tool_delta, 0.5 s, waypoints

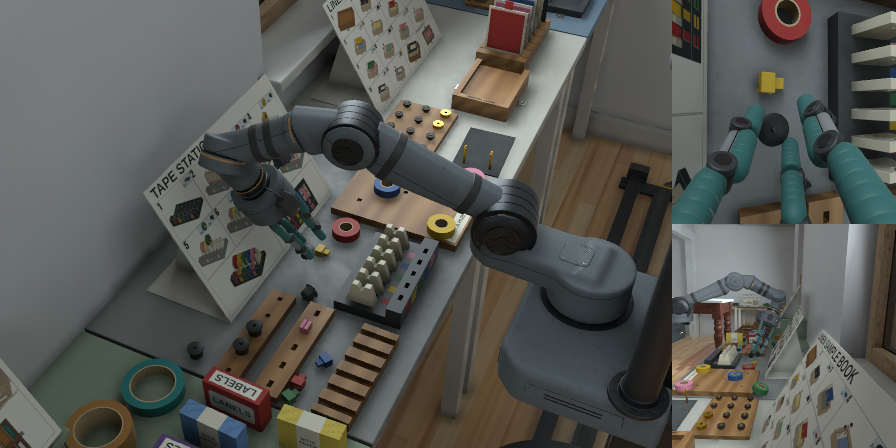R -61 1164 1243, 46 87 18, 81 -50 31, 36. Base. Camera 1232, -1 67 74, 100 1 0

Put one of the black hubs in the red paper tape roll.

R552575542500517469464 B500500500
